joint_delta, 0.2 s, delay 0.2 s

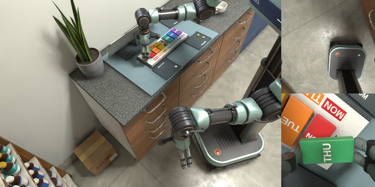R joints 15 20 84 19 -98 -71, 495 -371 82, 0 0 -100, 36 93 0, 67, tips 0 -43 146, 12 41 147, -12 41 147. L joints 20 1 88 1 -108 90, 522 242 124, 0 0 -100, 0 -100 0, 126, tips 0 75 145, 12 -74 147, -12 -74 147. Torso joints 932. Base. Camera 641 493 918, -4 -57 -82, -96 24 -13

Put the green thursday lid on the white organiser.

R297699649704575175485t500515499i500488499m500488499 L501500497500501500500 B500500500
